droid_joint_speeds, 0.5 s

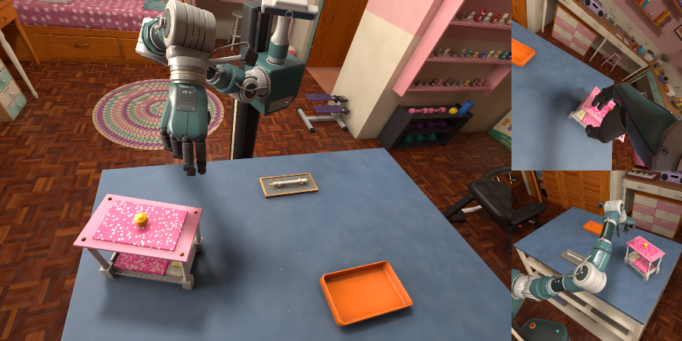R joints 13 122 5 81 103 -79 28, 425 -547 276, 0 2 -100, 82 -57 -1, 39, tips 15 19 124, 24 73 125, 6 73 125, -10 40 66, -22 39 60. Torso joints 444. Base. Camera 733 -696 611, -48 49 -72, 60 79 13

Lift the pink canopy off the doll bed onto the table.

[-0.63, 0.09, 0.10, -0.82, -0.01, 0.09, 0.03, 0.62, 0.000, 0.006, -0.001, -0.001, -0.001, -0.001, 0.000, -0.001, -0.001, 0.000, 0.002, -0.002, 0.000, 0.000, 0.000, 0.000, 0.000, 0.000, 0.000]
